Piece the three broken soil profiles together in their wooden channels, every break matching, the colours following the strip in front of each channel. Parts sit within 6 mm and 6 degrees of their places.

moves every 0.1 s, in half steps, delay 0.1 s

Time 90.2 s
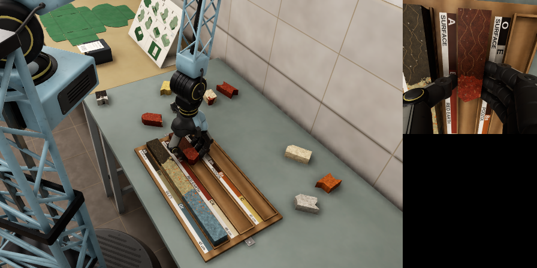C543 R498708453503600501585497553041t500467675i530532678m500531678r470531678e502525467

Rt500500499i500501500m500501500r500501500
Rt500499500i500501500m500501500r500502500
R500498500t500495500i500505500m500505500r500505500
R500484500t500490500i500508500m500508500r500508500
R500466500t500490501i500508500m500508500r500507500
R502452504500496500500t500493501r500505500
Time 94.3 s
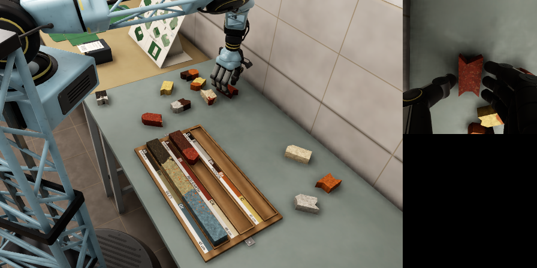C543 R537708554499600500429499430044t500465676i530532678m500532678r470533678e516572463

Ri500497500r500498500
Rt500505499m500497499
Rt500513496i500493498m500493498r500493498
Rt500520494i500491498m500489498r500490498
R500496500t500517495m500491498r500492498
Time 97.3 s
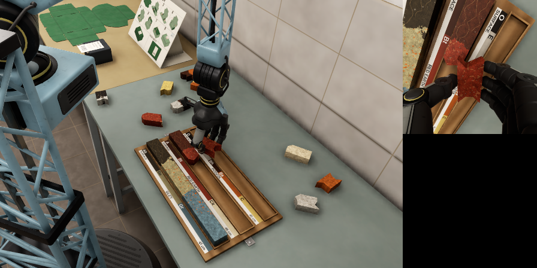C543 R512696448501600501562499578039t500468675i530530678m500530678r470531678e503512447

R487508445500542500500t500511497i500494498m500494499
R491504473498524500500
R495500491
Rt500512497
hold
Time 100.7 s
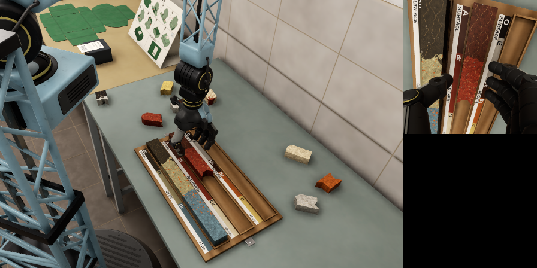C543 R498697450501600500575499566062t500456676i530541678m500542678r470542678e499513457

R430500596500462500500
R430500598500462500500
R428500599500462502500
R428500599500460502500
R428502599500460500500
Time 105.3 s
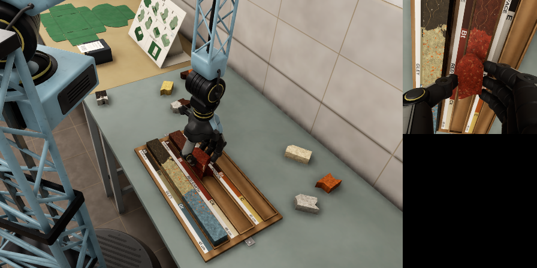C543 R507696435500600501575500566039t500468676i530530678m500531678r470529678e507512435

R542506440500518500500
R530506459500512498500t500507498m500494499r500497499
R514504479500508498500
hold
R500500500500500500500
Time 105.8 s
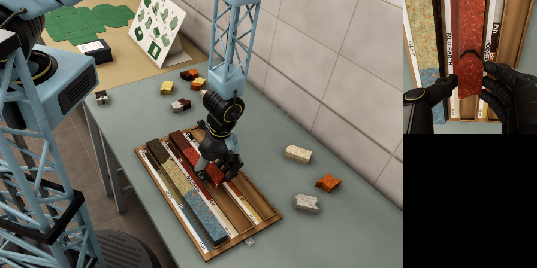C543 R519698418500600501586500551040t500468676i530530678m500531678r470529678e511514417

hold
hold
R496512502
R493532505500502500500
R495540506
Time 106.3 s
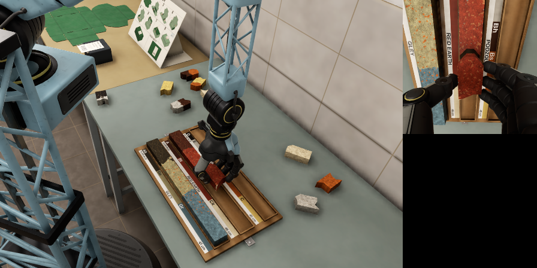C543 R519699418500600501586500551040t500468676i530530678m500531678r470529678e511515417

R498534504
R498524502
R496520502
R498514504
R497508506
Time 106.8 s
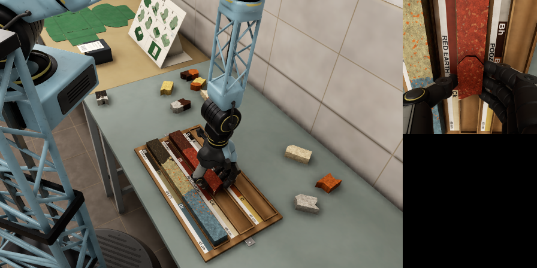C543 R518707419500600501587500550040t500468676i530530678m500531678r470529678e515524421

hold
Rt500509498i500496499
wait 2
Rt500506499i500497499m500496499r500498500
R498500502t500501500i500499500m500499500r500499500
Rt500499500i500501500m500501500r500501500
hold
Rt500499500i500501500m500501500r500501500
Rt500499500i500501500m500501500r500501500
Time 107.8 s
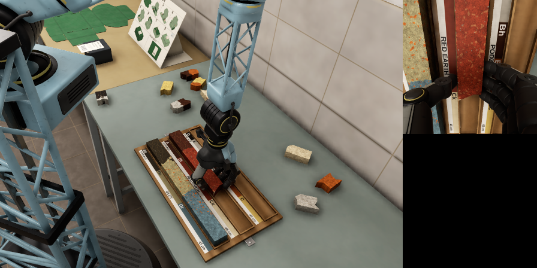C543 R518708420500600501587500550042t500466676i530532678m500532678r470531678e515524422

Rt500496500i500504500m500504500r500504500
R498486500t500492500i500507500m500507500r500508500
R500466500t500490500i500509500m500508500r500511500
R501452506500496500500t500493500r500507500
R501446514500490500500
R500458538500474500500
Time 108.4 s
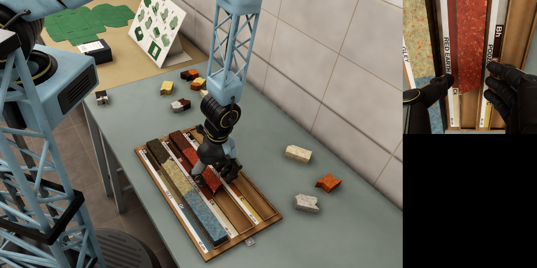C543 R518702420500600501586500551059t500458676i530540678m500540678r470541678e513519421

R500478564500454500500
R499492594500432500500
R501498617500416500500
R500500627500410500500
R500500627500408500500
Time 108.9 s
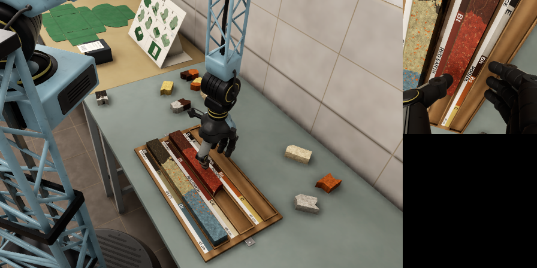C543 R518696440500600501552499585061t500456676i530541678m500541678r470541678e507513434

R500498627500408500500e492510543
R500498627502408500500
R500500627502408500500
R500500627502408498500
R501500629502408498500
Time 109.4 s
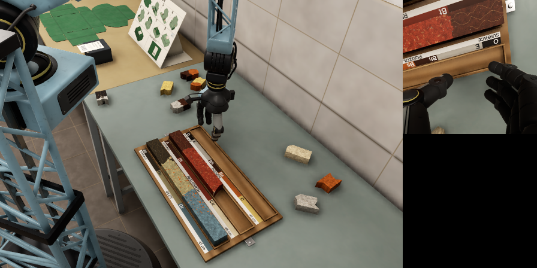C543 R518696474499600500468500595061t500456676i530541678m500541678r470541678e506517445

R499500629502410500500
R500498625502410500500
R500498623502412498500
R498500620502414498500e518558520
R498504618502414500500
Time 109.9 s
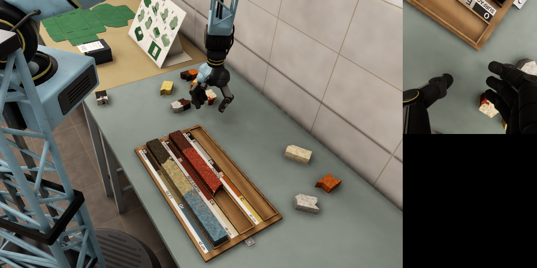C543 R518696508500600499408500539061t500456676i530541678m500541678r470541678e511529449

R501506611504418500500
R500506602504424498500
R500506586502438498500
R500506562502456498500
R500506536502474500500
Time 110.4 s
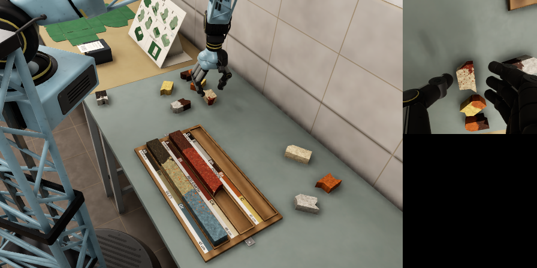C543 R517697536500600500405499469061t500456676i530541678m500541678r470541678e514545456

R501502514502488500500
hold
hold
hold
hold
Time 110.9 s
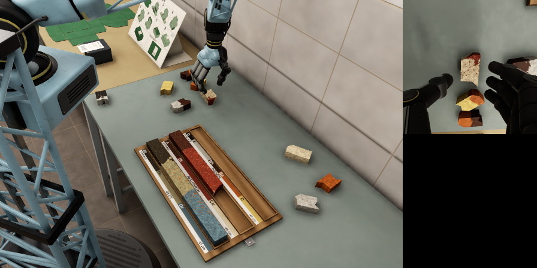C543 R518698541499600500410500457061t500456676i530541678m500541678r470541678e514548458

R498526498t500503500i500497500m500496500r500497500e504522504
R498552498500498498500t500507500i500493500m500493500r500494500e505540511
R498560498t500510500i500490500m500490500r500491500
R500548502t500511500i500490500m500494500r500490500
R498532500t500505500i500495500m500494500r500495500
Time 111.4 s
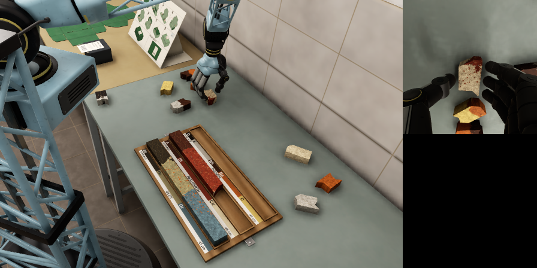C543 R518708541500600500410500456047t500463676i530534678m500534678r470535678e515555460

R500520498t500504500i500496500r500496500
R502508498500500500500t500506498i500497499m500496499r500498499
R500502500t500512496i500495498m500494498r500495498
Rt500515495i500494498m500493498r500494498
Rt500513496m500494498
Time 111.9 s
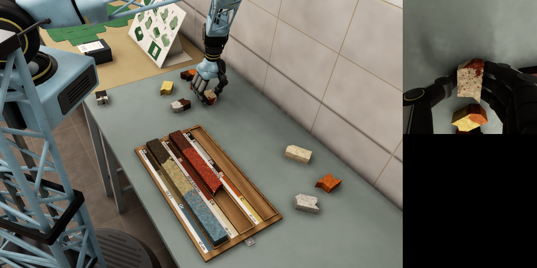C543 R517712540500600500410500456039t500468676i530530678m500530678r470531677e515558462

R500496500t500513497i500493499m500493498r500493499
R500478500m500492498
R500458498
R501446492500506500500
R502446480500514500500e500454476
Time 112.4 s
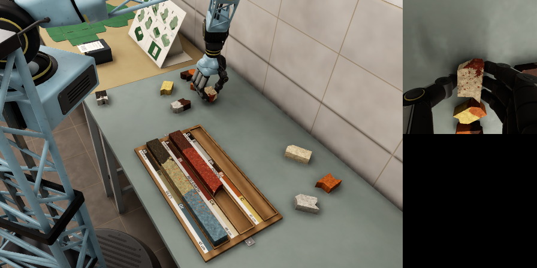C543 R517706540500600500410500457039t500468676i530530678m500530678r470531678e515555461

R504450456500530500500e502444462
R505458426500546502500t500511497i500494499m500494499r500495499
R506476398500564502500
R508492380498576502500
R508500372498582502500e492440457
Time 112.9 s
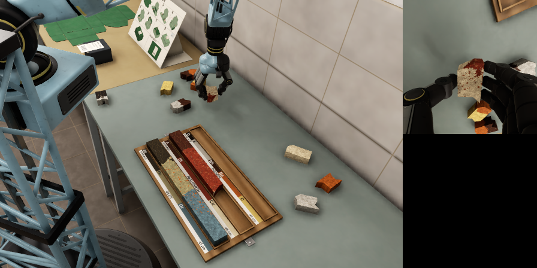C543 R519696522500600501400500497039t500468676i530530678m500531678r470531678e514539451

R509498370498584502500t500510497e490442459
R509498370498584502500e490450463
R508500372498582500500e487452471
R508500372498582500500e484456476
R509500370498582502500e486460479
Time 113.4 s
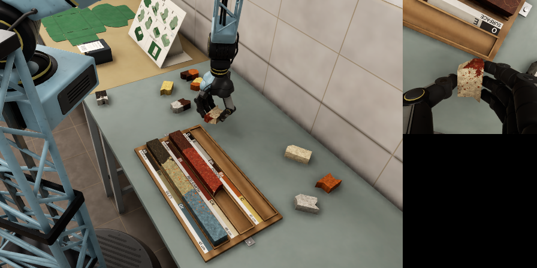C543 R521696488501600501426500568039t500468676i530530678m500530678r470531678e511524442

R509500370500582502500e488468479
R509500370498582500500e492474475
R508498372498582500500e495478467
R508498372498582502500e500486458
R511500370498582502500e505492444
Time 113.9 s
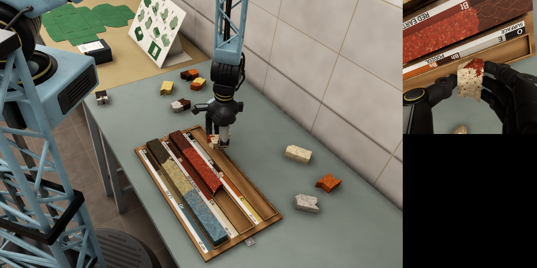C543 R524696453501600501495499600039t500468676i530530678m500530678r470531678e508515435

R509500370498582500500e509494433
R509500370498582500500e508496420
R508500374498580502500e507498412
R507502386498574500500
R508504400498564500500
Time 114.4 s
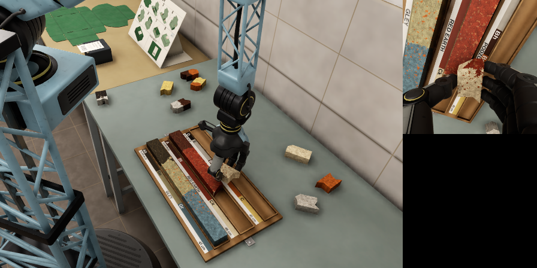C543 R526696419500600500565500576039t500468676i530530678m500530678r470531678e510514415

R505506428500546500500
R502506454500530500500
R500504478500514500500
R501500494
hold
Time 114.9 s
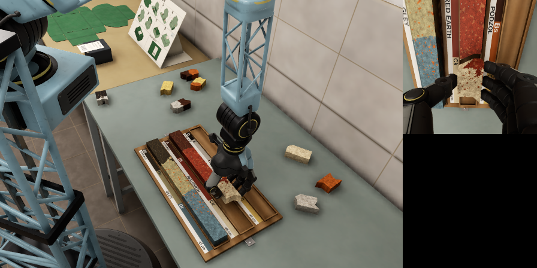C543 R527698405500600500586500551039t500468676i530530678m500530678r470531678e511515402

hold
R498518504
R495538506
R495542506
R498532502
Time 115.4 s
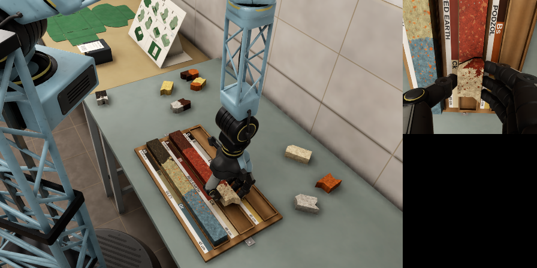C543 R527703405500600500586500552039t500468676i530530678m500530678r470531678e513519403

R496522502
R496518504
R500512504
R498506504
hold
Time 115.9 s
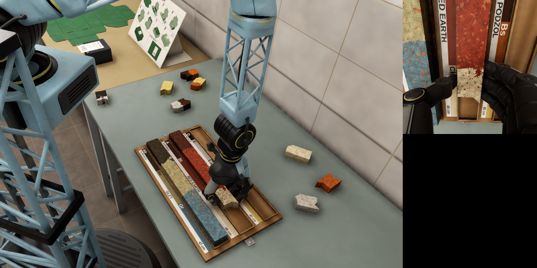C543 R526708406500600500586500552039t500468676i530530678m500530678r470531678e516525406

hold
R498500502500500500500t500509498i500495498m500495498r500496499
Rt500504499i500498499m500498499r500498499
Rt500499500i500500501m500500501r500501500
Ri500501500m500501500
Rr500501500
Rt500499500i500501500m500501500r500501500
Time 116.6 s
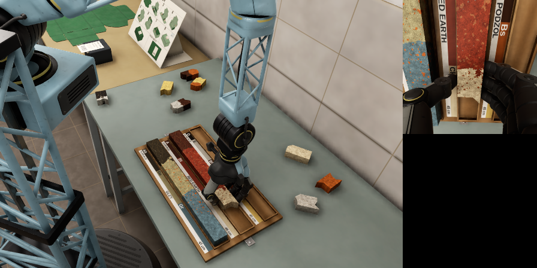C543 R526708406500600500586500552042t500466676i530531679m500531679r470532678e516525407

R500498500t500498500i500502500m500502500r500502500
R500484500t500494500i500506500m500506500r500505500
R500464500t500491500i500509500m500509500r500509500
R504450502t500492500i500508500m500508500
R511446507500498500500
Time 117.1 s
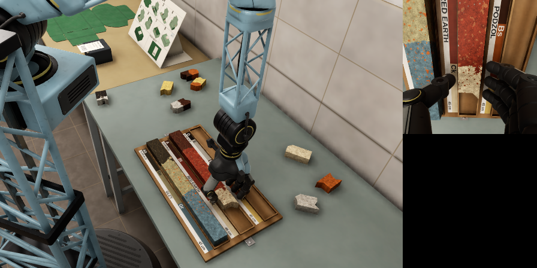C543 R526703406500600500586500552056t500460676i530539678m500539678r470539678e515522406

R532460521500494500500
R553480537500488500500
R575494556502484500500
R588498565502480500500
R596498568500478500500
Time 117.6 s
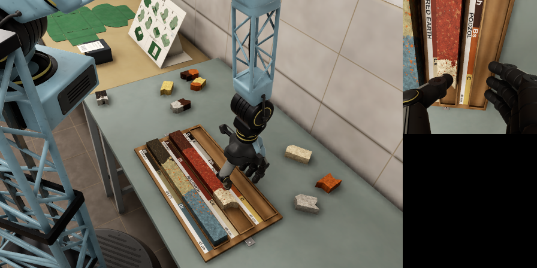C543 R539696416500600500580500560062t500456676i530542678m500542678r470541678e511516404

R597500572500478500500e520536500
R597502574500478500500e522544498
R598500570500478498500
R598500570502478498500
R595500572502478498500
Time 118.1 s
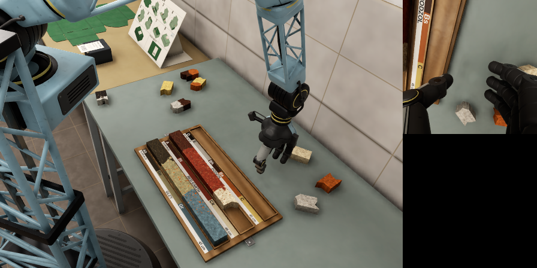C543 R563696433499600500567501574062t500456676i530542678m500542678r470541678e517526404

R596502570500478498500
R596504570500478498500
R588506565500480498500
R579506556500484498500
R558506542500488498500
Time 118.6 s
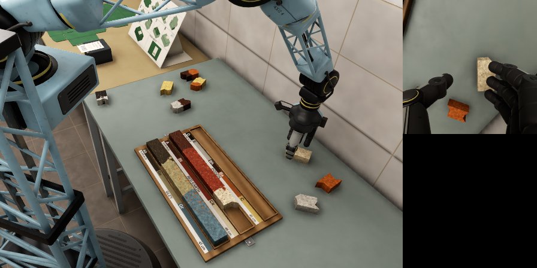C543 R590697453499600500550501587062t500456676i530542678m500542678r470541678e523543410

R539506528502490498500
R519504514
R506502503
hold
hold
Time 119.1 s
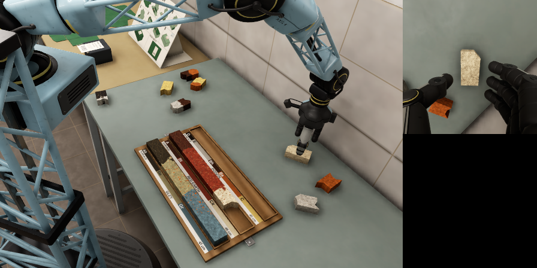C543 R598698458499600500545500589062t500456676i530542678m500542678r470541678e525552414

R500522500498498498500t500501500i500499499m500499499r500499500e504518500
R502544500t500504500i500495499m500495499r500496500
R500556502t500508500i500492500m500492500r500492500
R500548502t500510500i500490500m500490500r500490500
R498534500t500502500i500500501m500499500r500499500
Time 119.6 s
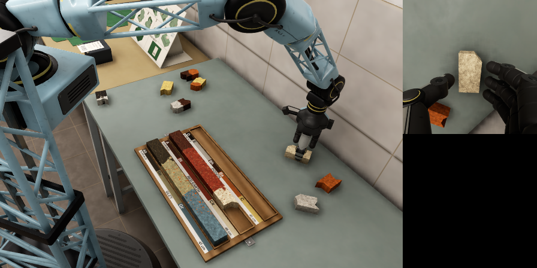C543 R598707458500600500544500590052t500461676i530536678m500536678r470536678e526558414

R500518500t500509498i500496499m500496499r500496499
R500508502t500502500i500498500m500498500r500498500
Rt500504500i500495500m500496500r500496500
Rt500498501m500496501r500496501
Rt500505499i500498500m500498500r500499500
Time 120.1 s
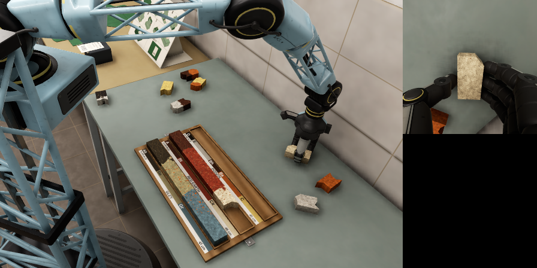C543 R598711458500600500544500590042t500466675i530531678m500532678r470532678e527562415

R500496500t500514496i500495498m500495498r500495498
R500480500t500521494i500492498m500493498r500493498
R498460498t500517495
R495446493t500516495i500491498m500491498r500491498
R487442485500502500500t500515496r500491498
R471450465500508502500t500514496i500492498m500492498r500492498
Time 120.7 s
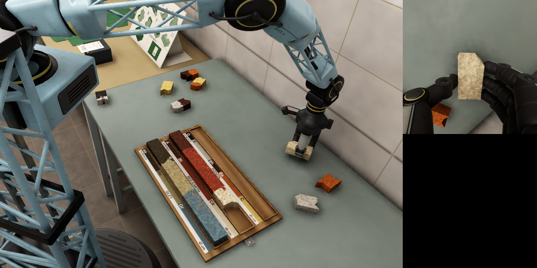C543 R598704458501600500544500590039t500469675i530531678m500531678r470531678e526556414

R453460445500514502500t500513496
R435478425502518500500e481432450
R422490410500520500500e479436446
R417498401500522502500t500512496i500493498m500493498r500493498
R419498404500522502500t500512497
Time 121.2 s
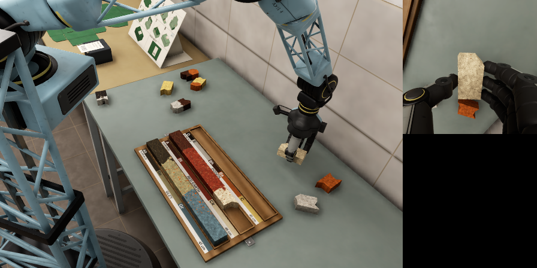C543 R586696444501600500554499584039t500469675i530531678m500531678r470531678e521538404

R417500405500522502500r500493499
R417498403500522502500
R417498403500522502500
R417500403500522502500
R417500403498522502500
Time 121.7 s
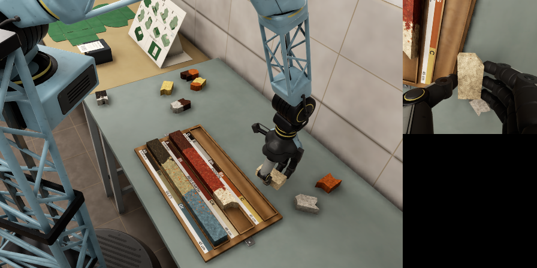C543 R562696416501600500571499570039t500468675i530530678m500531678r470531678e515524394

R419498406498522502500
R426502414500520502500
R437504426500516500500
R453506445500512500500
R469506465500508502500
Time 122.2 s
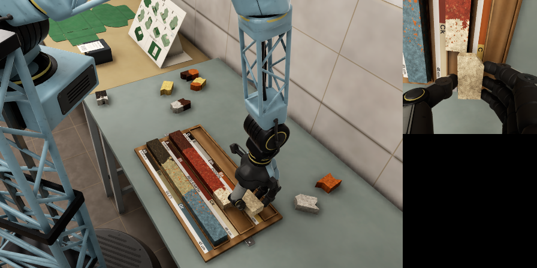C543 R542697392501600500583499556039t500468675i530530678m500531678r470531678e510517384

R486504483
R497500494498502502500
R500498502
Rt500512497i500494499m500494499
R498502500r500494498
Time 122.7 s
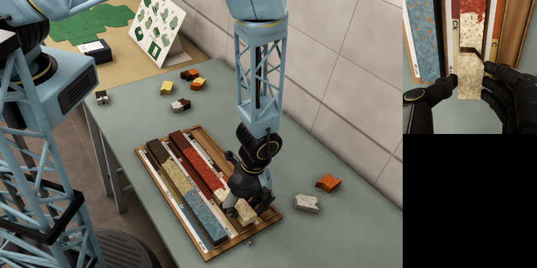C543 R538697387500600499585500552039t500468675i530530678m500531678r470531678e509517383

R498520502
R495538506t500511497
R497540506498502498500
R498532502
R498522504
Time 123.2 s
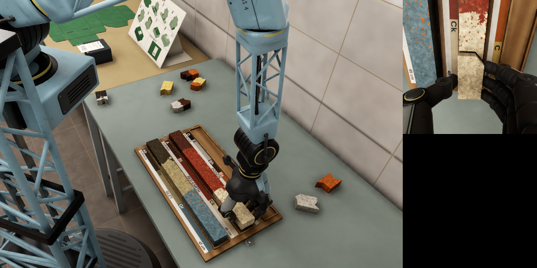C543 R537704388500600499586500552039t500468675i530531678m500531678r470531678e513523386

R498518504
R498512502
R498506502
hold
hold
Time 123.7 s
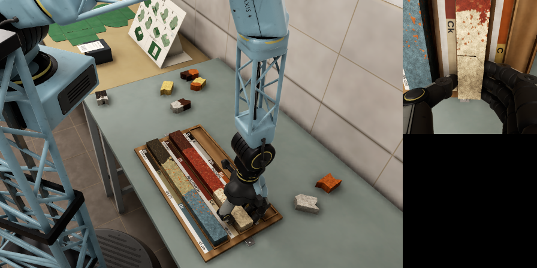C543 R537708389501600499586500551039t500468675i530531678m500531678r470531678e515526388

hold
Rt500506498i500497499m500497499r500497499
R500500500t500500501i500499500m500499500r500499500
Rt500499500i500501500m500501500r500501500
hold
Rt500500499i500501500m500501500r500501500
Rt500499500i500502500m500502500r500502500
Rt500495500i500505500m500505500r500505500
R500486500t500490500i500508500m500508500r500508500
R498466500i500508500m500508500r500508500
R496452504r500505500
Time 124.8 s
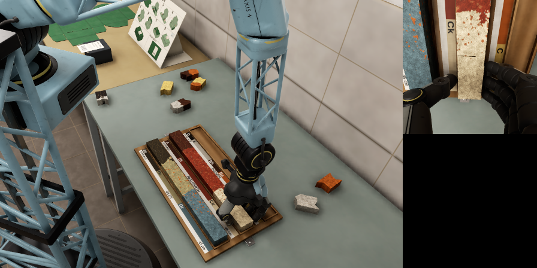C543 R537707389501600499586500551051t500462676i530537678m500537678r470537678e515525388

R491446509
R475460528
R457480546502502502500
R439494566
R428498577500504500500
